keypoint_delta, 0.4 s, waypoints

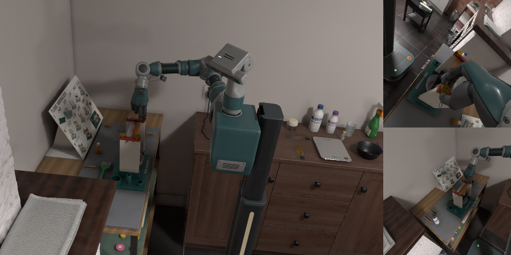R -137 935 1583, 1 100 1, 1 1 -100, 18, tips 15 31 124, 24 63 125, 6 65 125, -9 41 59, -21 40 53. Base. Camera 1194, 5 52 85, 99 -10 0

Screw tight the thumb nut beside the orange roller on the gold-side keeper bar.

R502500500517500476481500522t502511497i499494498m500494498r499501497l500501499 B500500500
